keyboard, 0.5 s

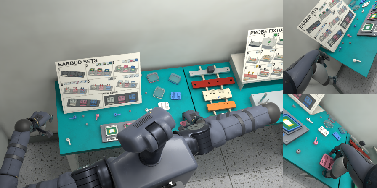R 361 1644 800, 1 100 0, -25 0 97, 40, tips 15 9 125, 15 85 126, 6 43 74, -10 40 66, -21 39 59. L -337 1531 706, 0 100 1, -33 1 -94, 40, tips 15 -9 124, 15 -85 125, 6 -43 74, -10 -40 66, -21 -39 60. Base. Camera 1659, 6 86 51, 100 -7 0

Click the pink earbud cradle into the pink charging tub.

R> x10 thumb 0 7 0 index 1 -9 0 middle 0 0 -2 ring 0 0 -3 little 1 0 -3
